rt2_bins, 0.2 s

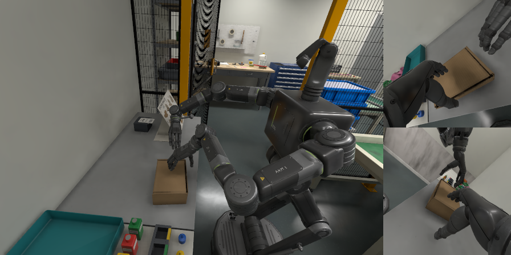R 538 -169 917, -4 37 -93, -9 92 37, 96, tips 15 -12 123, 21 106 124, 4 106 125, -13 107 122, -28 104 102. L 502 26 939, -3 -1 -100, -100 -8 3, 84, tips 15 3 124, 21 -96 126, 4 -96 126, -12 -96 122, -27 -94 107. Base. Camera 467 670 1523, 0 -87 -49, -100 -2 5

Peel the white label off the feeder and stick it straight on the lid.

0 128 128 128 128 128 128 0 128 128 128 128 128 128 128 128 128 128 128 128 128 128 128 128 128 128 128 128 128 32 128 128 128 128 128 128 128 128 128 128 128 128 128 128 128 128 128 128
